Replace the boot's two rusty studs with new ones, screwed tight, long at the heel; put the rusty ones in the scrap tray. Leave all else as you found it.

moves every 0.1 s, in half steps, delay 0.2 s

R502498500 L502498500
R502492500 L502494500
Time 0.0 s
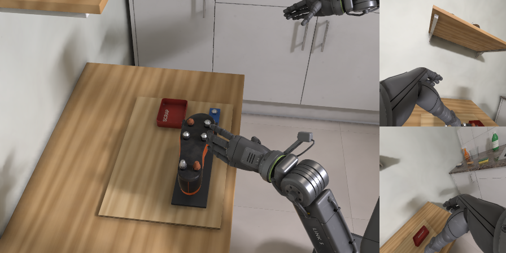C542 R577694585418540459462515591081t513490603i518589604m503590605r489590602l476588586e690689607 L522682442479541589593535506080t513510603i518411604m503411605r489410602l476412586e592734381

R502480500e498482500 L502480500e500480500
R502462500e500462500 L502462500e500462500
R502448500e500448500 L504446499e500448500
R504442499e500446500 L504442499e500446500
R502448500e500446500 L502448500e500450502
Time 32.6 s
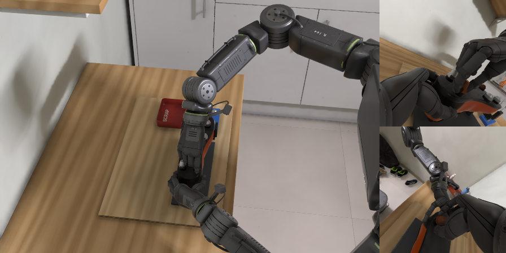C542 R502740474500600502463501407013t512522604i518558606m505537556r492534550l482534545e559674545 L498751472513526596599500487059t514496605i517423605m503424605r490426602l477427592e574749381

R506498496498598500500i497500500m500500504l500500503e500480496
R502498498498604500500i497500500r500499503l501500502
R498496500498614504500
R496494500500626504500l501499502
R498496498500636504500r500500501e451508434 Lt501469495i500516500
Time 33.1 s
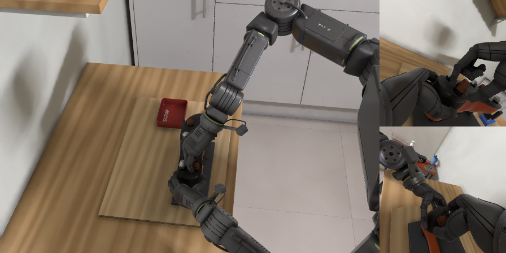C542 R503740473502600500410502457015t512520604i513559606m505536562r492534554l482533549e559669544 L498751472513526596599500487059t513496605i517423605m503424605r490426602l477427592e574749381

R500498496500640502500e440472400
R500498496502640502500e439434367
R500496500504640500500e450418350
R500496502504640500500e464418338
R502496502504642500500i500499500e479432335
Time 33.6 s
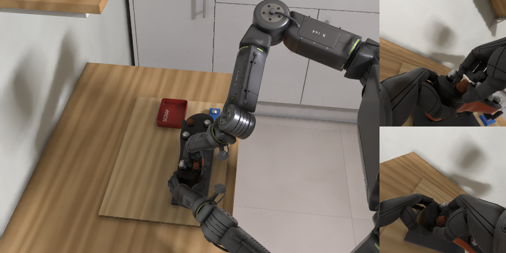C542 R502740473501600499416501554015t512520604i513559606m505536562r492534555l482532550e548662524 L498751472513526596599500487059t513495605i517423605m503424605r490426602l477427592e574749381

R502494500504628500500t501501500i500497499e490452351
R502494498502606500500t501506499i501492498m500500499r500500499l500500499e499470380
R502494498502572500500t501502500i500497500m500500501r499500500e501488422
R502496498500538500500t500503501i500498501
R502496500500498500500t500497501i500499501m500500501r500500501
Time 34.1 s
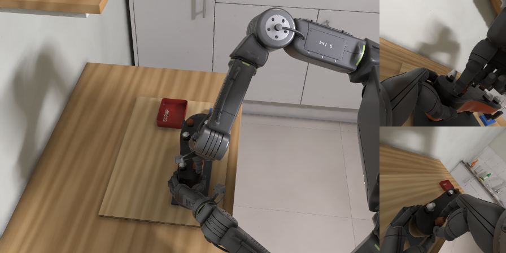C542 R502740473500600500487500599009t513523604i513554604m505536562r492534555l482532550e545652496 L498751472513526596599500487059t513495605i517423605m503424605r490426602l477427592e574749381

R502498500500464500500t500503499i500496499e503494522
R504500502500426500500t501513497i501488496m500500498r500501498l500501499
R504500502500394500500t502520494i503482493m500500497r500500497l500500498e511480565
R504498500500372498500t501519494i503482493l501500498e514494601
R504498500500364500500m500500497r500500498l501500498e516522637
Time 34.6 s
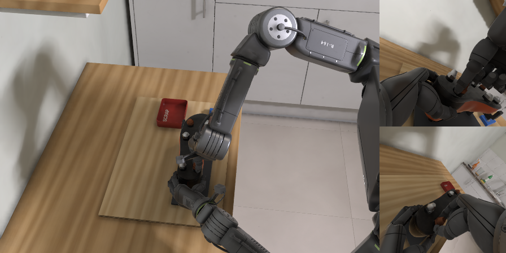C542 R502740473500600500458500591006t514525604i513551605m505536561r492534554l482533549e547649500 L498751472513526596599500487059t513495605i517423605m503424605r490426602l477427592e574749381

R502500500498362500500m500500497r500500498l501501498e524542653
R502498500498362500500r500500498e534560655
R504498500498360500500m500500497r500500498l500500498e544560644
R504498502498360502500e549550620
R504498502498372502500m500500497r500500498l500500498e544534588
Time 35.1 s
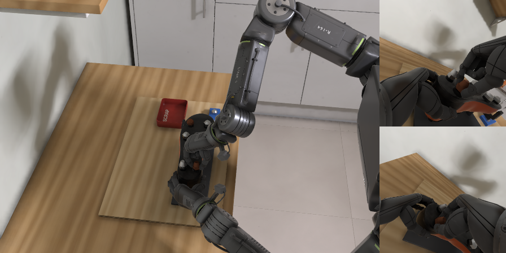C542 R502740473501600501401501511005t513526604i513552605m506536557r492534551l483534546e552657530 L498751472513526596599500487059t513496605i517423605m504424605r490426602l477427592e574749381

R504498502498388502500
R502498500498404500500e517494521
R500498500498414502500m500501498r500501499l500501499e508506512
R498498500498418502500e505550524
R498498500498416502500e505596534
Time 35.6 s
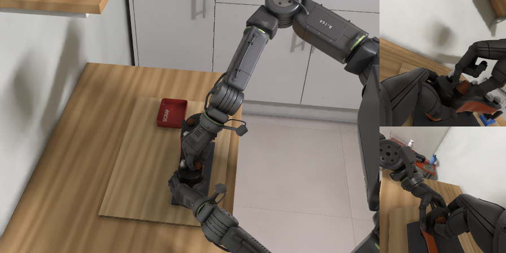C542 R502740473501600501425501434005t513527604i513552605m506537554r492534549l482534544e558660541 L498751472513526596599500487059t513496605i518423606m504424605r490426602l477427592e574750381

R502498500498412500500
R502498502498396498500r499501499l500501499
R504498500498382500500
R504498498496388500500
R502498498496408500500t500512496i502486495e460532444
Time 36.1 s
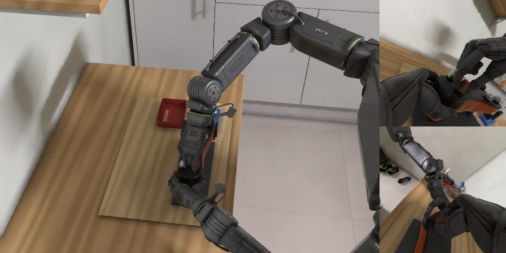C542 R502740473500600501486501401005t513527604i513552605m506537553r491535548l482535543e557678543 L498751473513526596599500487059t513496605i517423605m504424605r490426602l477427592e574749381

R502498498498442500500t500504499i501495499
Rt500499500i500501500
Rt500499500i500502500
Rt500499500i500502500
Rt500498500i500502500
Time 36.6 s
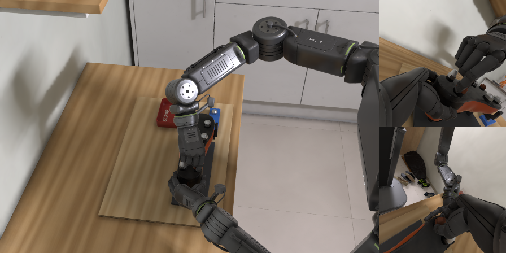C542 R502740473500600499528499404009t513524604i513554605m506537553r491535547l482535542e552682536 L498751472513526596599500487059t513496605i517423605m504424605r490426602l477427592e574749381

Rt500497500i500503500
Rt500497500r500500501l500499501
Rt500497500i500502500m500499505l500498502
Ri500502500r500499505l501498505
Rm500500505r500499504
Rm500500505l500500502
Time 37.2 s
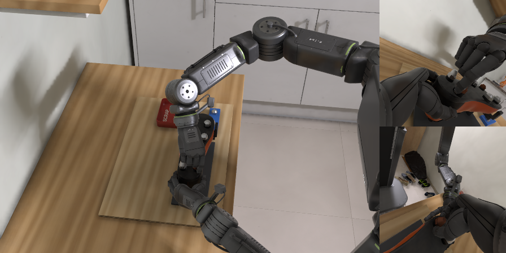C542 R502740473500600500528500404014t513521604i513558605m506536556r491535549l482533545e552682536 L498751472513526596599500487059t513496605i517423605m504424605r490426602l477427592e574749381

Rm500500505r500500502l500500501 Lt500469495i500516500
Rm500500502l500499502
Rm500500502r500500502
Rr500500502l500500501
R502498500500502500500l501500501
R502498500500522500500r500500501
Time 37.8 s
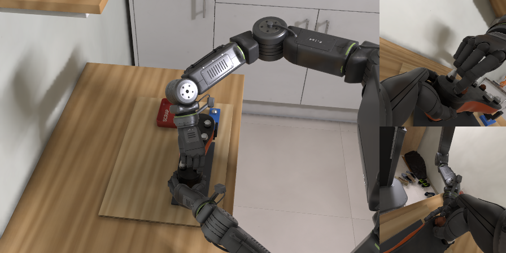C542 R502740473500600500528500404015t513520604i513559605m506536562r491534554l482532549e552682536 L498751472513526596599500487059t512496605i518423606m504424605r490425602l477427592e574749381

R502498500500546500500e519486529
R502500500502580502500
R502498500502604502500e536450547
R504498500500610502500
R504496498498606502500e518412509
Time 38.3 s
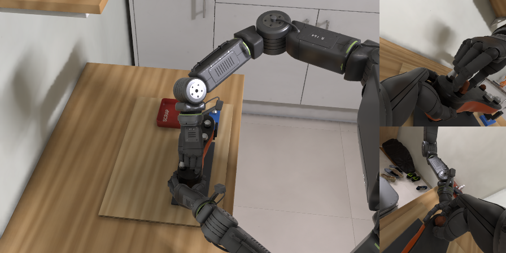C542 R502740473500600502488502401015t513520604i513559605m506536562r491534555l482532550e557678543 L498751472513526596599500487059t512495605i518423606m504424605r490425602l477427592e574749381

R504498498498598500500e506410488
R504498496498594500500e502446490
R504496498498590500500e502496502
R502496498498596502500
R498496500498610502500
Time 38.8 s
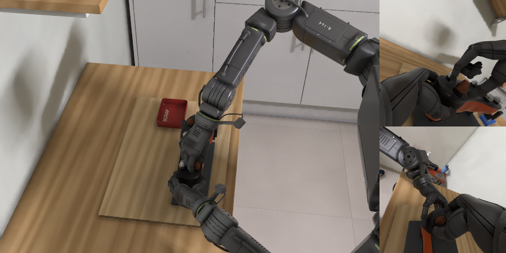C542 R503740473501600502425502434015t513520604i513559605m506536562r491534555l482532550e559665544 L498751472513526596599500487059t512496605i518423606m504424605r490425602l477427592e574749381

R498496498498624502500e464522457
R498496498500630502500e453504434
R500498496502632502500e444472402 Lt502469495
R500498498502630502500e445440372
R500498500504632502500e454422352
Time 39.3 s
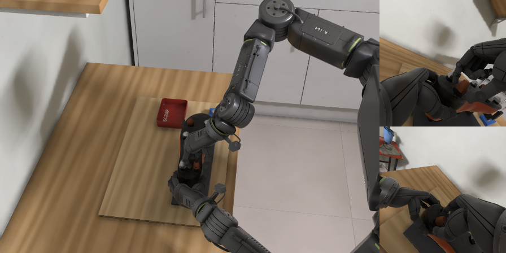C542 R502740473502600499401502517014t513520604i513558605m506536562r491534555l482532550e552667535 L498751472513526596599500487059t513495605i518423606m504424605r490425602l477427592e574749381

R500496500504632500500e468422343
R502496500504622500500e482436351
R502494500502602500500t500505499i500495499m500500499l500501500e491458378
R502494500502572500500t500501500i500499500m499500500e497476414
R502496500500540500500t500504500i500497500
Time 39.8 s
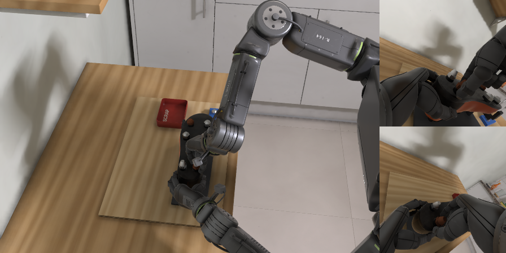C542 R502740473500600500453500588014t513521604i513558605m506536562r491534555l482532550e546653505 L498751472513526596599500487059t513496605i518423606m504424605r490425602l477427592e574750381

R502498500500506500500i500498501
R502498502500474500500t500503500i500497500
R502500502500440500500t500503500i500496500
R502500502500408500500t500505499i501494498e511492567
R504500500500386500500t500512496i501488496m501500498r500500498l500500498e514516611
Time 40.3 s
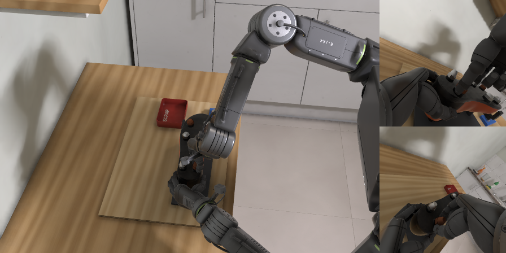C542 R502740473500600500455500589008t513524604i513554605m505536562r491534555l482533550e546650502 L498751472513526596599500487059t513495605i518423606m504424605r490425602l477427592e574750381

R504498500500374500500t501519493i503483493m501500497e519534635
R504498500498370500500r500500498e528558647
R504498502498370502500i503483494m500500497r500500498l501500498e539554636
R504498502498370502500t501516495m500500497r500500498e547552624
R504498500498368502500r500500498l501501498e546536596
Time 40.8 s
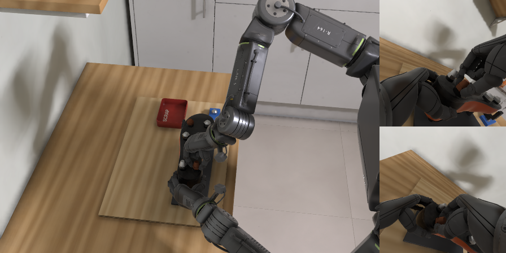C542 R502740473501600500401501511005t513527604i514553605m506536559r492534552l482533547e551656527 L498751472513526596599500487059t513496605i518423606m504424605r490426602l477427592e574749381

R502498500498376500500m500500497r500500498l500500498e537524568
R502498500498390500500
R500498502498404502500m500500497r500500498l500500498e511498514
R498498500498412502500e507536522
R498498500498412502500
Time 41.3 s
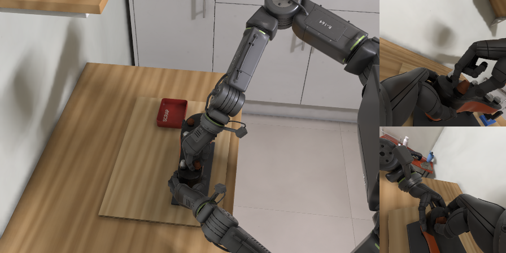C542 R503740473501600501422502437005t513527604i513553605m506536555r492534550l482533545e558660541 L498751472513526596599500487059t513496605i518423606m504424605r490425602l477427592e574749381

R500498500498408500500m500501499r500501498l500501499
R502498500496396500500
R502498500496384500500
R504498498496388500500e462562454
R504498498498404500500i502484494r500501500
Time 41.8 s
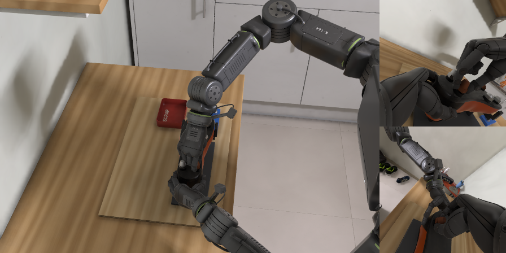C542 R502740473500600501483501402006t514527604i513552605m506537553r492535547l482535543e557677543 L498751472513526596599500487059t513495605i518423606m504424605r490426602l477427592e574749381

R504498498498436500500t500508498i501492498
Rt500500499i501500500r500499500
R502498500500504500500t500499500i501501500r500499500
R502498500502536500500t500499500i500502500
R502498500502574500500t500499500i500502500e527472537
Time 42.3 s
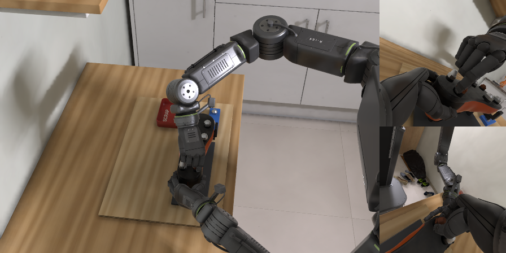C542 R502740473500600500526500403008t514525604i514554605m506537553r492535548l482535543e552682537 L498751472513526596599500487059t513496605i518423606m504424605r490426602l477427592e574750381

R502498502502606500500t500497500i500503500
R504498500500616500500
R504498498498608502500t500497500m500499503r500500502l500499502e521418515
R504496498496596502500i499501500m500499504
R504498498498590500500t499498500i499501500m500500505r500500504l500499504e501430482
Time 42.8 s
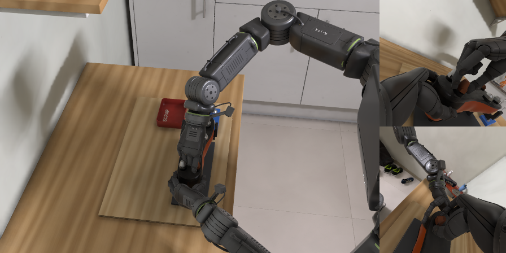C542 R502740473500600502458502409013t514522604i514557605m506537554r492534548l482534543e558671544 L498751472513526596599500487059t513496605i518423606m504424605r490426602l477427592e574749381

R506498498498590498500i499501500m500500505e500484496
R504498496498592500500i500501500m499500505
R498496498498604502500i500501500r500500502l500500501
R496496500500620504500l500500501
R498496498500632504500r500500502l500500501e454510438
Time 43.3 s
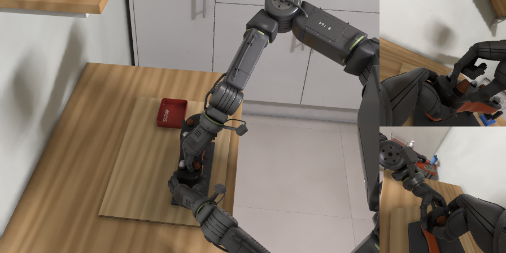C542 R503740473502600501410502456015t513520604i513559605m505536561r492534552l482533547e558666543 L498751472513526596599500487059t513496605i518423606m504424605r490426602l477427592e574749381

R500496498502638502500l501500501e444482404
R502498498502640502500r500500502l501500501e443446372
R502498500504640500500l500500501e452428352
R502498500504642500500m500500501l500500501e465426336
R500496500504642500500e478440339
